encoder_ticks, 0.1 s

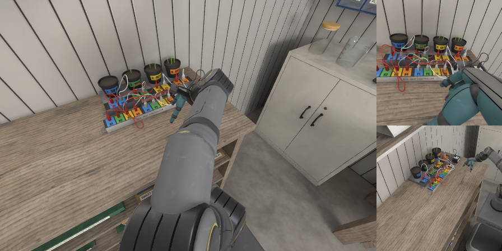R joints 70 -34 30 130 58 62 -18, 388 -45 179, 20 53 -83, 86 -50 -11, 59, tips 12 -11 103, 13 86 105, 6 37 63. Torso joints 480. Base. Head -30 49. Camera 6 119 570, 57 -34 -75, -51 -86 0
2849,1658,2393,3523,2708,2750,1845,59,12,-11,103,13,86,105,6,37,63,480,0,0,2048,1701,2602

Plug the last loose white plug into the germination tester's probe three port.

2847,1656,2384,3527,2705,2763,1841,60,13,-11,103,13,89,104,6,37,63,480,0,0,2048,1702,2602
